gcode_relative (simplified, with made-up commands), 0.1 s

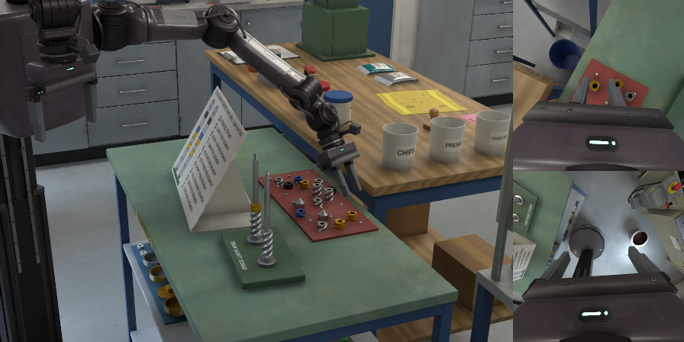R 397 -198 468, 0 0 -100, 0 -100 0, 110. L 582 564 98, 53 -11 -84, -20 -98 0, 34. Base. Camera 1398 -1026 924, -53 75 -40, 82 58 0

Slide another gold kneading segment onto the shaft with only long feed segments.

T2 G91 G1 X0.8 Y1.5 Z-1.2 A0.4 B0.2 C-0.2 S34.0
